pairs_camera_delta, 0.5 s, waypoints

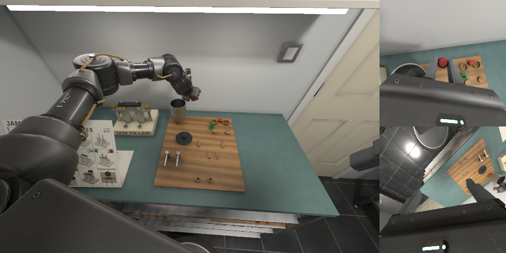R 249 68 150, -11 56 82, -83 -51 24, 110. L 19 -160 795, 27 11 96, 91 31 -28, 25. Base. Head 21 46. Camera 644, 0 -69 -72

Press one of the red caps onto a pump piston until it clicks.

R: position x=+0 y=+0 z=+0 | L: position x=-192 y=-5 z=-37 rotation rx=-0.2 ry=+12.8 rz=+13.5 grip=-9 | head pan=-0.1 tilt=+0.0
